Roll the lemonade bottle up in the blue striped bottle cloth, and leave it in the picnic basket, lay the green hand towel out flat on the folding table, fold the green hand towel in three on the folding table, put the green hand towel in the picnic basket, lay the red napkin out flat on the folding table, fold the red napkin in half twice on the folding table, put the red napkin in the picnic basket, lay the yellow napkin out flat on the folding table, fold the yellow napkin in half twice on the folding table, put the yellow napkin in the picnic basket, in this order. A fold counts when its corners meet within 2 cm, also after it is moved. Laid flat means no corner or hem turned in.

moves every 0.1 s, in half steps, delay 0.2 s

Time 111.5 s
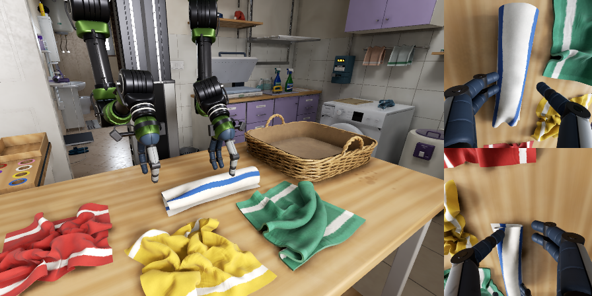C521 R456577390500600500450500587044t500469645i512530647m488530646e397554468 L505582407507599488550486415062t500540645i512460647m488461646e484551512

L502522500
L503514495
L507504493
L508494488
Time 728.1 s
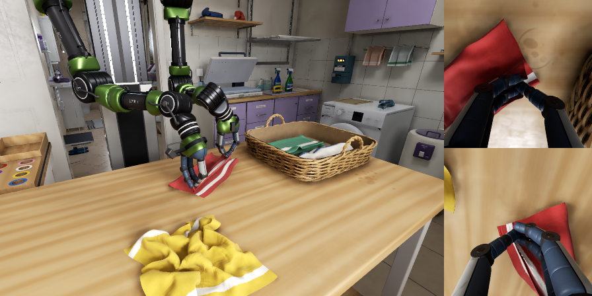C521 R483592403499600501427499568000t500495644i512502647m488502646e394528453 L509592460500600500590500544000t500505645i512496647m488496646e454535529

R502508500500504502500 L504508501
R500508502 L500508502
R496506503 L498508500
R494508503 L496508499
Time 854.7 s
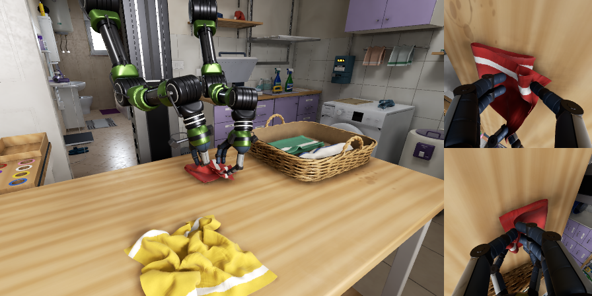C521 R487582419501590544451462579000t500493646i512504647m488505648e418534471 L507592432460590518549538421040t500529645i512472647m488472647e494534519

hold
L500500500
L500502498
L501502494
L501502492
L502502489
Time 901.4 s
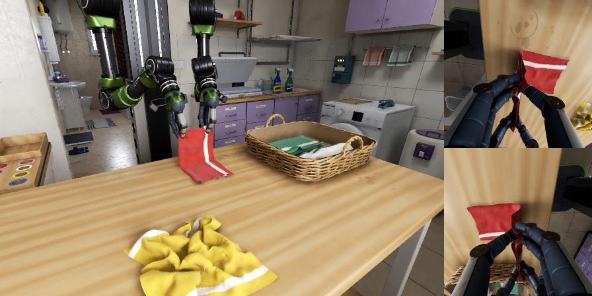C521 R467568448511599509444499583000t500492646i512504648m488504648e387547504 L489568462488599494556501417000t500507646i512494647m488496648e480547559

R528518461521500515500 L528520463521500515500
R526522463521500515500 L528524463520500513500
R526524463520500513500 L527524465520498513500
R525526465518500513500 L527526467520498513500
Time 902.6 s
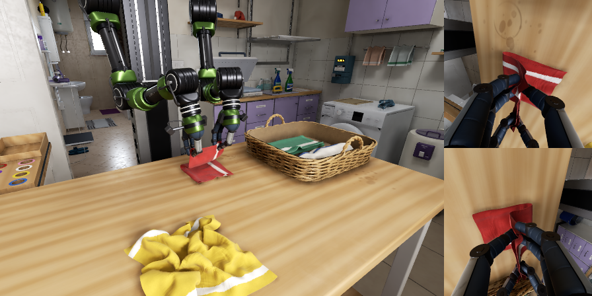C521 R479579432491592539447462576000t500492646i512504648m488504648e413539481 L501579446468592523553538424000t500507646i512495647m488496648e488540529

L507516493505498503500
R500506498
hold
hold
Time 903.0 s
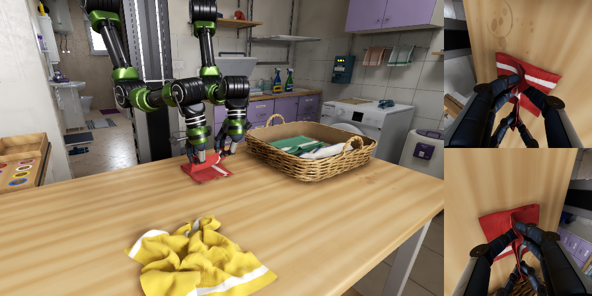C521 R481585428487589544448456574000t500492646i512504648m488503648e417537476 L503585443464589528552544426000t500507646i512495647m488496648e490537524

hold
R500506498500502502500 L502506498500502500500
R501510496 L503510495502504500500
R501516494502504502500 L505514491502506500500
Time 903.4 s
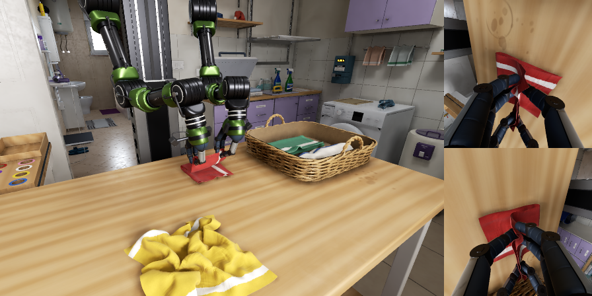C521 R481585428487589544448456574000t500492646i512504648m488503648e417537476 L503585444463589528552544427000t500507646i512495647m488496648e491537524

R501518494502504502500 L505516491502506500500
R499518494502506502500 L505518491502506502500
R499518496502506502500 L505518491
R499518496502506502500 L505518491502504502500
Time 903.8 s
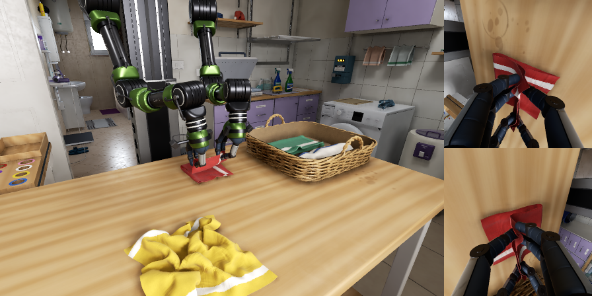C521 R482587427487588545450455574000t500492646i512504648m488503648e418536475 L504587442464588530549546426000t500507646i512495647m488496648e491536522

R501518496502506502500 L505518491502504502500
R501518496502506502500 L505518491504506501500
R499518496503506504500 L505518491504506501500
R499520496503506504500 L505518491504506501500
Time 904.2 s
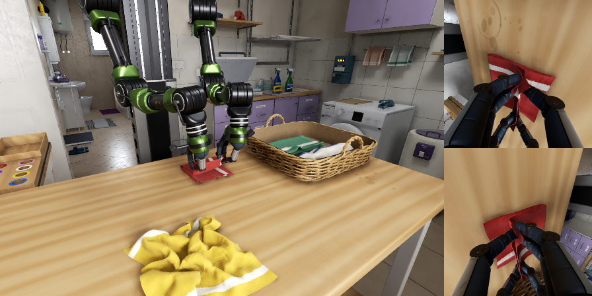C521 R482590426487587547453453574000t500492646i512504648m488503648e418535474 L504590440463587532547547426000t500507646i512495647m488496648e492534519

R499518496503506504500 L503518493502506502500
R500514498 L503514495
R498508500500504500500
hold
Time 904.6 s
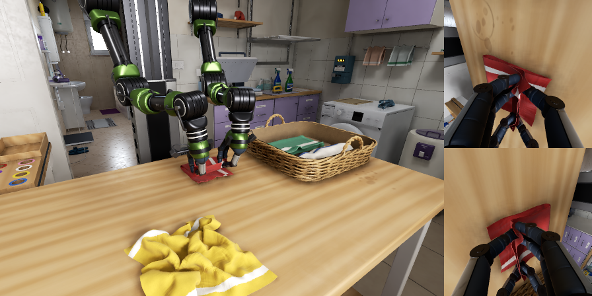C521 R482593426487586550456450575000t500492646i512504648m488503648e420534472 L505593439463586536544550425000t500507646i512495647m488496648e493532515

hold
hold
L500498500
L502500498
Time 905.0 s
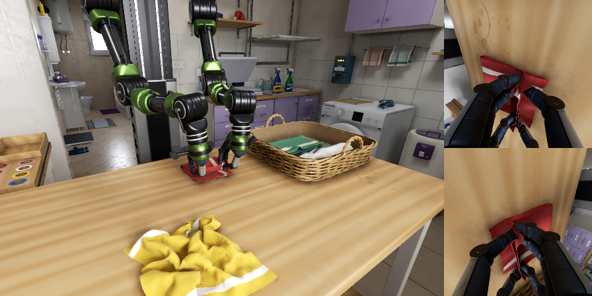C521 R483594425488586550457450575000t500492646i512504648m488503648e420534472 L506594438463586536543550425000t500507646i512495647m488496648e494531515

hold
L502500498
hold
L502498500
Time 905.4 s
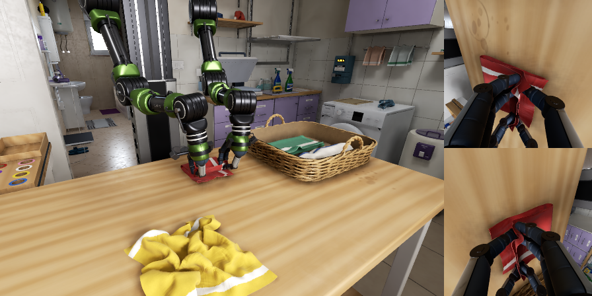C521 R482594425488586550457450575000t500492646i512504648m488503648e420534472 L506594438463586536543550425000t500507646i512495647m488496648e494531514

hold
hold
hold
R498498502
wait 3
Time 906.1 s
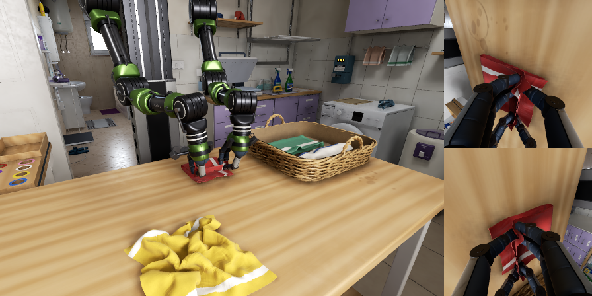C521 R483593425488586550457450575000t500492646i512504648m488503648e420534472 L506594437463586536543550425000t500507646i512495647m488496648e494531514

L498498502
Rt500511494i500492495m500492495 Lt500489494i500507496m500509495
R496498501t500495498i500508498m500508498 L500496502t500505498i500492499m500492498
Rt500482499i500520499m500520499 Lt500519499i500480500m500483499
R498496500t500479500i500523500m500523500 L500494500t500522500i500477500m500478499
Rt500483501i500519501m500520501 Lt500518500m500480500
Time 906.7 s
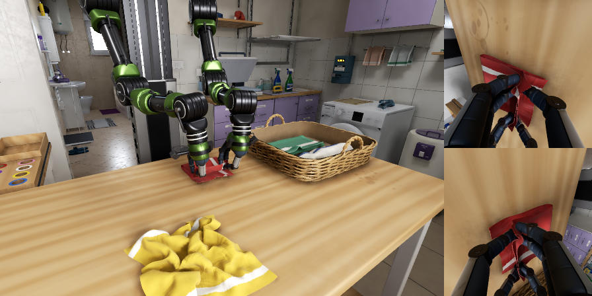C521 R482593425488586550457450575000t500490645i512506646m488506646e420534472 L506593438463586536543550425000t500509645i512492646m488493646e494531514

R500494502t500492500m500510500 L498494500t500508500i500492500m500488500
R500494502498500498500t500498500i500504500 Lm500495500
R500494502 L500494500498500498500
R500494502 L500494500
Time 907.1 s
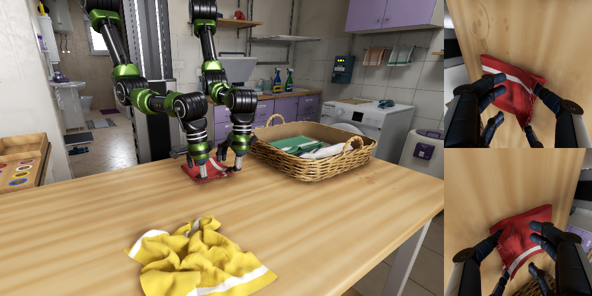C521 R482593425488586550457450576039t500471645i512527647m488527647e420534472 L506593437464586536543550425039t500529645i512472646m488473646e494531514

R500494502 L500494500
R500494502 L500494502
R500494500 L500494502
R500494500498500500500 L500494502
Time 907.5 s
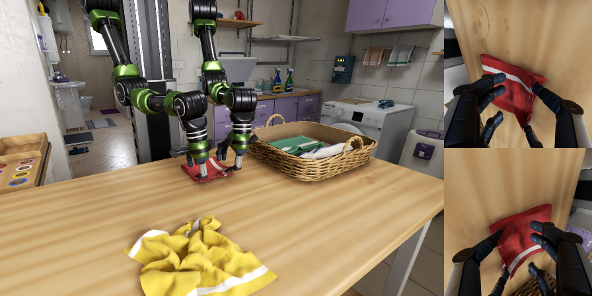C521 R483592425489586549457451576040t500471645i512528647m488528647e419534472 L506592437464586535543549424040t500529645i512472647m488472646e494531514

hold
hold
hold
hold
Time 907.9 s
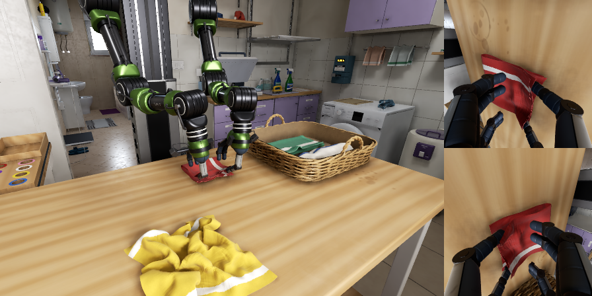C521 R483592425489587549457452576040t500471645i512528647m488528647e420534472 L507592437464586535543549424040t500529645i512472647m488472646e494531514

hold
R498498502 L498498502
R499496504
L499496504
hold
R498498502
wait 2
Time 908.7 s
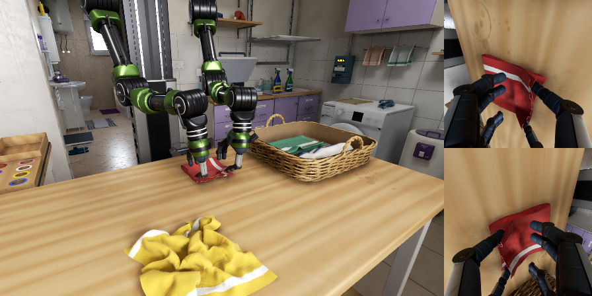C521 R483591425489587549457452576040t500471645i512528647m488528647e419534472 L507591437464586535543549424040t500529645i512472647m488472646e494531514

R503498495498500498500 L503498495498500498500
R506498489495500497500 L506498489493500497500
R510498484493500495500 L510498484491500495500
R510498484491500495500 L510498484491500493500
R508498488491500495500 L508498487491500493500
R505498493491500493500 L505498491491500493500
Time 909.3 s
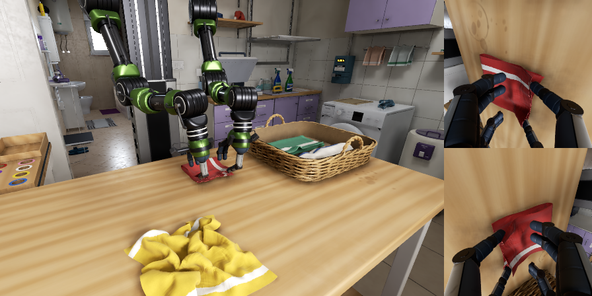C521 R484591424490588547457453577040t500471645i512528647m488528647e420534472 L507591436465588533544547423040t500529645i512472647m488472646e494531514

R503496495489500494500 L503496495489500494500
R502492498487500492500 L500492500487500492500
R500484502484500490500 L498484502485500492500
R498476502482500491500 L498474502482500491500
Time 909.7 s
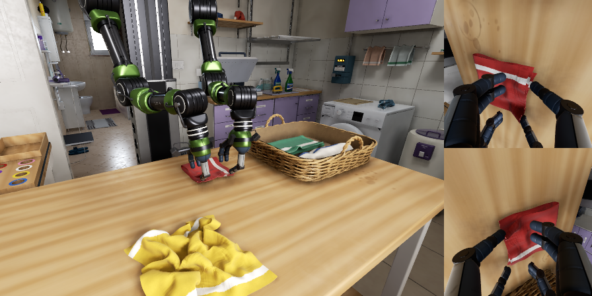C521 R485591422492590543455459579040t500471645i512528647m488528647e419534473 L509591433468590529545541421040t500529645i512472647m488472646e494531515

R499466504482500491500 L498466502482500491500
R499462504482500491500 L499464504484500490500
R499470504 L499472504489500494500
hold
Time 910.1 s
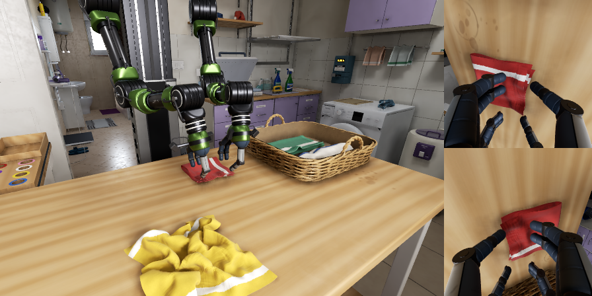C521 R485588421497594534453468583040t500471645i512528647m488528647e416537477 L509588433473594521547532418040t500529645i512472647m488472646e492535520

hold
hold
hold
hold
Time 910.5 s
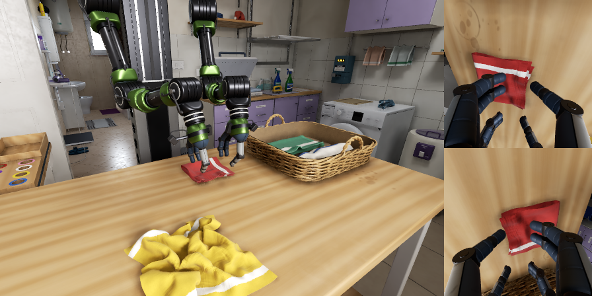C521 R485585422500596529453474584040t500471645i512528647m488528647e414538479 L509585433475596516548526416040t500529645i512472647m488472646e491536522

R498496502 L498496502
R498488502e502488498 L498486502e502488498
R498472502e502472498 L498470502e502472498
R498454500e502456498 L500454502e502456498
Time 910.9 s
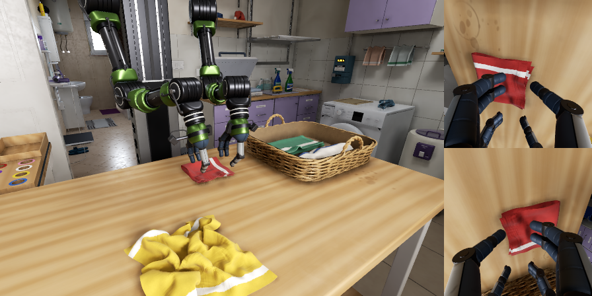C521 R485585421499596529453474584040t500471645i512528647m488528647e414538479 L509585433475596516548527416040t500529645i512472647m488472646e491536522

R498446500e502446498 L500446502e502446498
R498448502e502446498 L498448502e502446498
R500464502e502460498 L498464502e500460498
hold
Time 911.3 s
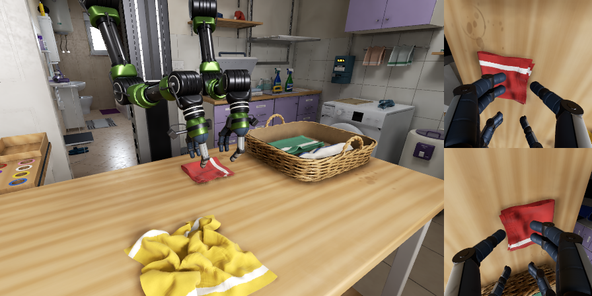C521 R485579421499596529453474584040t500471645i512528647m488528647e414533479 L509579433475596516548526416040t500529645i512472647m488472646e491531522

hold
hold
hold
hold
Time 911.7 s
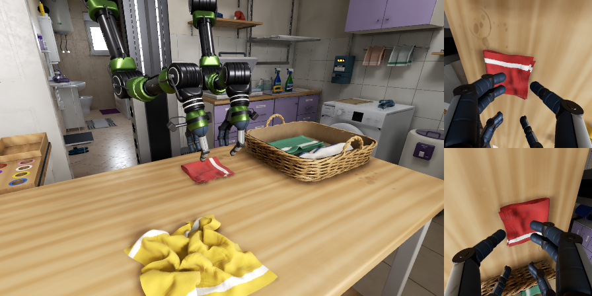C521 R485575421499596529453474584040t500471645i512528647m488528647e414528479 L509575434475596516548526416040t500529645i512472647m488472646e491526522

hold
R468488505491504495500t500494500i500506500m500506500 L481508509493506495500t500506500i500494500m500494500
R440482508482508491500t500486500i500515500m500515500 L466520518487510492500t500515500i500485500m500485500
R419476511478512487500t500486500 L453530524482514489500t500522500i500478500m500478500
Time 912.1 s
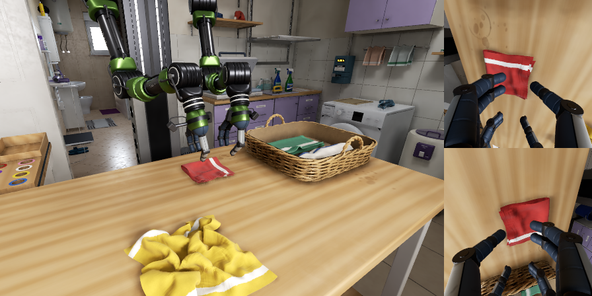C521 R485575421500596529453474584040t500471645i512528647m488528647e414528479 L509575433475596516548526416040t500529645i512472647m488472646e491526522

R413476514476512488500 L449532525480514489500t500521500i500479500m500479500
R419482515476512488500 L453530522482514489500
R428488518476510490500 L459530519484512490500
R436494519480508491500 L464530516488512492500
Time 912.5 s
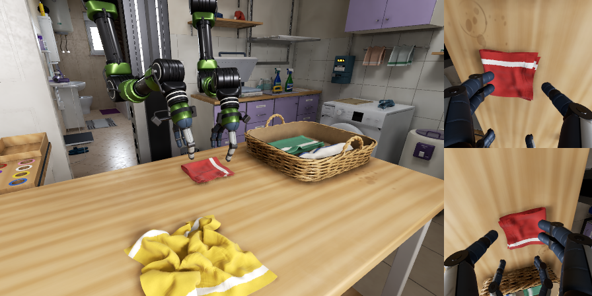C521 R474572422507598518457487589067t500457645i512542647m488542647e404533487 L502579436482598509543516411084t500551646i512450647m488450647e487530530

R440496520483506493500 L468528513491510493500
R441500522485506494500 L469526511491508495500
R443500524485506494500 L472526513493508497500
R445500525485504494500 L471524511493508497500
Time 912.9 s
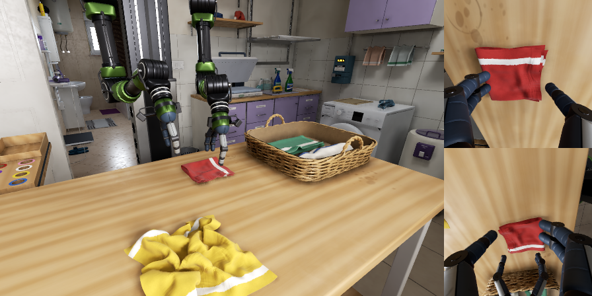C521 R463571425513599506460499592069t500456645i512542647m488542647e393536498 L497584438486599503538508408091t500555645i512447647m488447647e484533538

R450500527487504494500 L473522510493508497500
R454502528487504494500 L477522510493508497500
R458504527487504494500 L481520507493508497500
R464504530485504494500 L485520505493508497500
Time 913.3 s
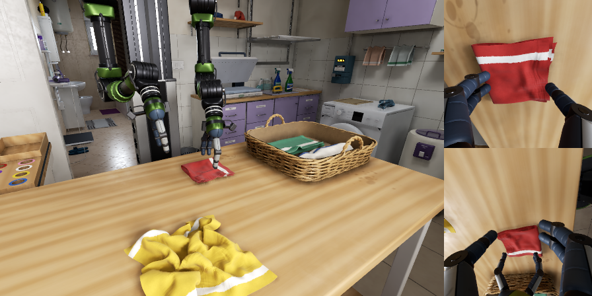C521 R455571428516599498463508592069t500456645i512542647m488542647e384537507 L493588440488599500534504406091t500555645i512447647m488446647e482534542

R468504530485504496500 L488518504493508497500
R480504524
R488502514494502499500
hold
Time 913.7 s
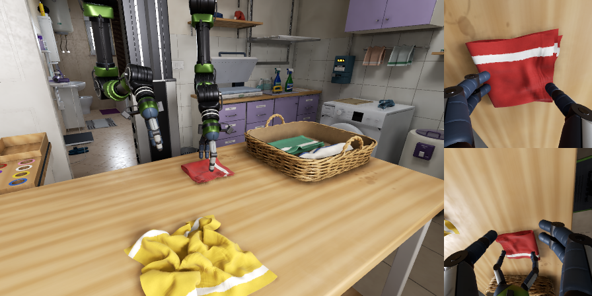C521 R449572432519598490465516592069t500456645i512542647m488542647e376536516 L490591440490599497530501405091t500555645i512447647m488446647e481535544

L498500502
hold
hold
hold
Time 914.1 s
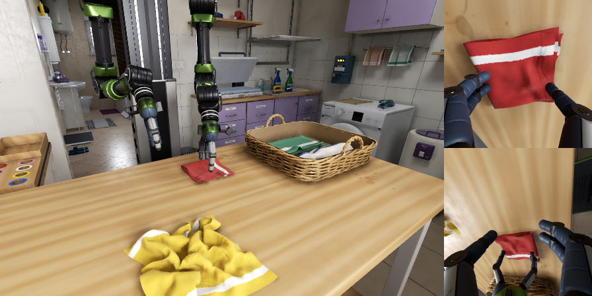C521 R449572433519597488466518592069t500456645i512542647m488542647e374535518 L490592440490599497529500404091t500555645i512447647m488446647e481535545

L500500502
L500502502
L500506502
L500508502
L500508502
L500508502
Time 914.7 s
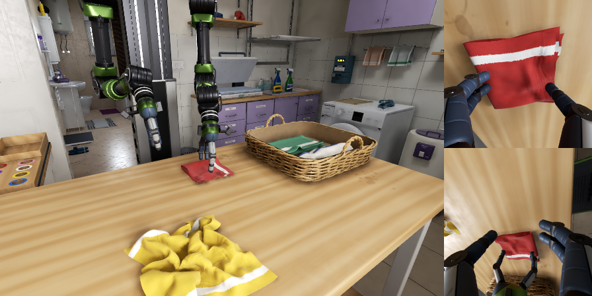C521 R448572433519597488466518592069t500456645i512542647m488542647e374535518 L490592440490599497529500404091t500555645i512447647m488446647e481535545

L498506502
L498508502
L498508502
L500508502
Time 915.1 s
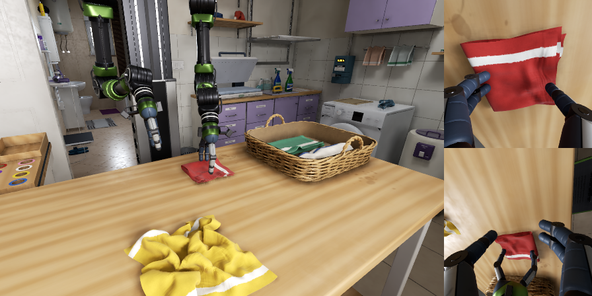C521 R449572433519598488466518592069t500456645i512542647m488542647e374535518 L490594440490599497529500404091t500555645i512447647m488446647e481535545

L500508502
L500508500
L500508500
L500506500
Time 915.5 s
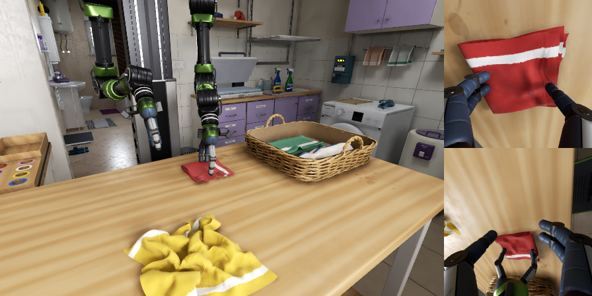C521 R449572433519598488466518592069t500456645i512542647m488542647e374535518 L490595440490599497529500404091t500555645i512447647m488446647e481535545

L498506502
hold
hold
hold
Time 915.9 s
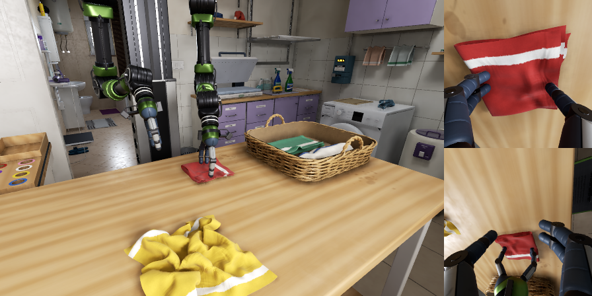C521 R449572433519598488466518592069t500456645i512542647m488542647e374535518 L490597440490599497529500404092t500555645i512446647m488446647e481535545

L499500504500496500500
L495500509500488500500
L492502515500482500500
L489502518498478500500
L489502520498476500500i500499500
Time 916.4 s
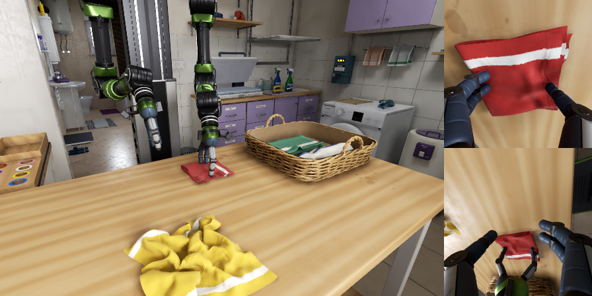C521 R449572433519598488466518592069t500456645i512542647m488542647e374535518 L490597441490599497532500405092t500555645i512446647m488446647e481535545

L489500520498474500500
L489502518500472500500
L489502518500472500500
L489502518500474500500
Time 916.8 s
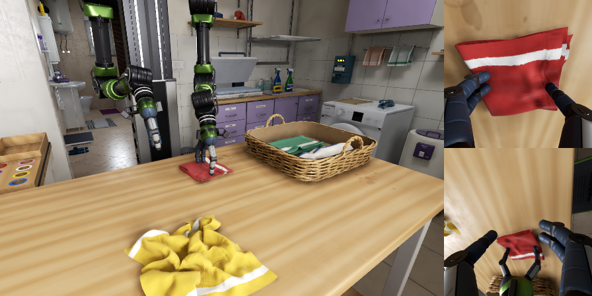C521 R448572433519597488466518592069t500456645i512542647m488542647e374535518 L488597443490599495544500410092t500555645i512447647m488446647e480535548

L489502518500474500500
L489500518498474498500
L489502518498474498500
L489502520498474498500
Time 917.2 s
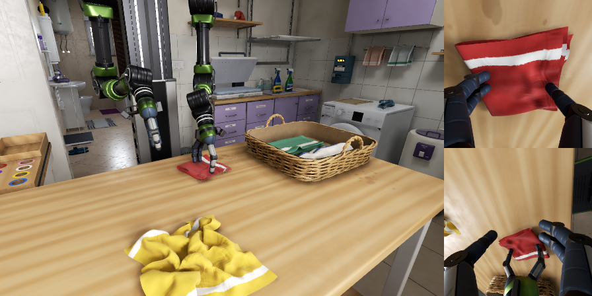C521 R449572433519598488466518592069t500456645i512542647m488542647e374535518 L486597446491599494557501418092t500555645i512446646m488446647e480536549

L489502518500474500500i500498500
L489502518500474500500
L489502518500472500500
L489500520500474500500
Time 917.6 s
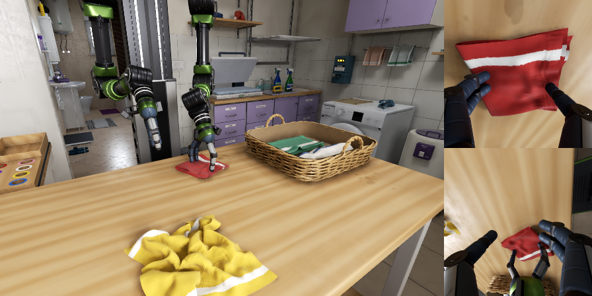C521 R449572433519597488466518592069t500456645i512542647m488542647e374535518 L485597448492599493567500426092t500555645i512446646m488446647e479536551

L489500520500474500500
L489502520500474498500
L489502518498474498500
L489500518498474498500
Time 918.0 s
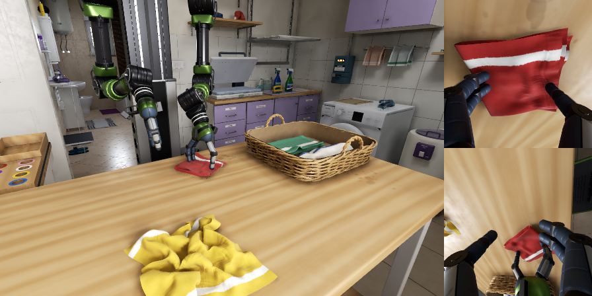C521 R449572433519598488466518592069t500456645i512542647m488542647e374535518 L483597451493599492577500437092t500555645i512446646m488446647e479536552

L489502518500474500500i500499501
L489502518500474500500
L488500516500474500500
L489500518500474498500
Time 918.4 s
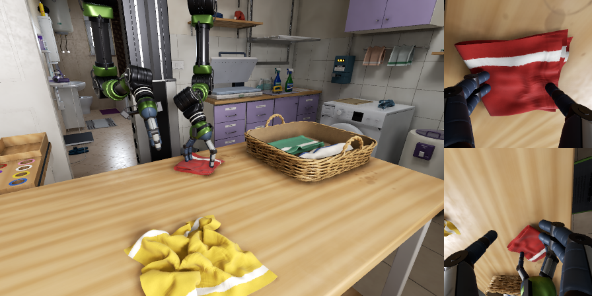C521 R449572433519597488466518592069t500456645i512542647m488542647e374535518 L482597453494599491586500448092t500555645i512446647m488446647e478536553

L489502518500472498500i500499500
L490502516500478498500
hold
L497502507498492500500
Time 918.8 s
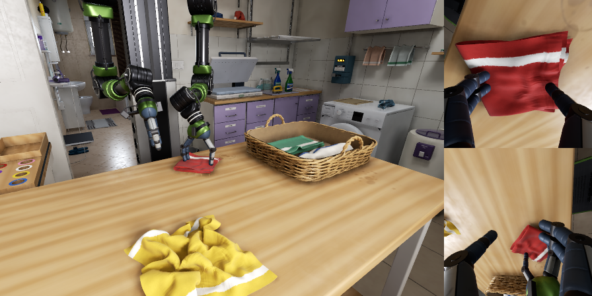C521 R449572433519598488466518592069t500456645i512542647m488542647e374535518 L480597456496599491592500461092t500555645i512446647m488446647e478536553

hold
hold
L500502502500500498500
hold
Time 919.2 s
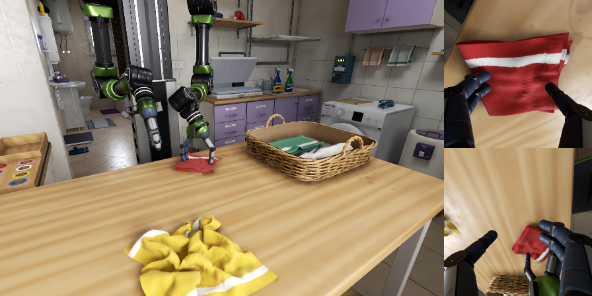C521 R449572433519597488466518592069t500456645i512542647m488542647e374535518 L480597456496599490594500465092t500555645i512446647m488446647e478536553

hold
L497500505500496498500
L493500509500488500500i500498499
L490502514500482500500
L490500516500478500500
L488500516500476498500i500499500
